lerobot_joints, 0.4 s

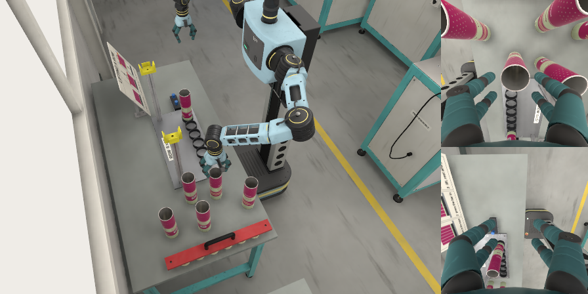R joints 71 107 -73 129 -86 86 22, 314 -417 1071, 0 0 -100, -100 0 0, 59, tips 19 -38 131, 19 38 131, -19 38 131, -19 -38 131. L joints 100 75 -119 106 -93 71 32, 429 369 970, 0 0 -100, 100 0 0, 61, tips 19 39 130, 19 -38 131, -19 -38 131, -19 38 131. Torso joints 799. Base. Camera 653 1019 2079, -21 -55 -81, -94 35 0
{"right_j1.pos": 71.2, "right_j2.pos": 107.2, "right_j3.pos": -73.0, "right_j4.pos": 128.9, "right_j5.pos": -86.3, "right_j6.pos": 85.7, "right_j7.pos": 22.2, "right_grip.pos": 53, "right_thumb_x.pos": 18.6, "right_thumb_y.pos": -37.7, "right_thumb_z.pos": 131.1, "right_index_x.pos": 18.6, "right_index_y.pos": 37.8, "right_index_z.pos": 131.3, "right_middle_x.pos": -18.6, "right_middle_y.pos": 37.8, "right_middle_z.pos": 131.3, "right_ring_x.pos": -18.6, "right_ring_y.pos": -37.9, "right_ring_z.pos": 131.3, "left_j1.pos": 100.4, "left_j2.pos": 74.7, "left_j3.pos": -119.0, "left_j4.pos": 106.2, "left_j5.pos": -92.8, "left_j6.pos": 71.0, "left_j7.pos": 31.5, "left_grip.pos": 55, "left_thumb_x.pos": 19.1, "left_thumb_y.pos": 39.0, "left_thumb_z.pos": 130.5, "left_index_x.pos": 18.6, "left_index_y.pos": -38.3, "left_index_z.pos": 130.8, "left_middle_x.pos": -18.6, "left_middle_y.pos": -38.5, "left_middle_z.pos": 130.8, "left_ring_x.pos": -18.6, "left_ring_y.pos": 38.3, "left_ring_z.pos": 131.1, "t1.pos": 799.0, "forward.pos": 0.0, "left.pos": 0.0, "turn_left.pos": 0.0}

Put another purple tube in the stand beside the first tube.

{"right_j1.pos": 71.2, "right_j2.pos": 107.2, "right_j3.pos": -73.0, "right_j4.pos": 128.8, "right_j5.pos": -86.3, "right_j6.pos": 85.7, "right_j7.pos": 22.2, "right_grip.pos": 53, "right_thumb_x.pos": 18.6, "right_thumb_y.pos": -37.6, "right_thumb_z.pos": 131.1, "right_index_x.pos": 18.6, "right_index_y.pos": 37.8, "right_index_z.pos": 131.3, "right_middle_x.pos": -18.6, "right_middle_y.pos": 37.8, "right_middle_z.pos": 131.3, "right_ring_x.pos": -18.6, "right_ring_y.pos": -38.3, "right_ring_z.pos": 130.8, "left_j1.pos": 96.5, "left_j2.pos": 73.2, "left_j3.pos": -120.2, "left_j4.pos": 103.6, "left_j5.pos": -94.1, "left_j6.pos": 65.8, "left_j7.pos": 31.1, "left_grip.pos": 45, "left_thumb_x.pos": 18.1, "left_thumb_y.pos": 34.0, "left_thumb_z.pos": 131.5, "left_index_x.pos": 18.6, "left_index_y.pos": -32.7, "left_index_z.pos": 130.8, "left_middle_x.pos": -18.6, "left_middle_y.pos": -33.0, "left_middle_z.pos": 130.8, "left_ring_x.pos": -18.6, "left_ring_y.pos": 32.8, "left_ring_z.pos": 131.1, "t1.pos": 799.0, "forward.pos": -0.1, "left.pos": 0.0, "turn_left.pos": 0.0}
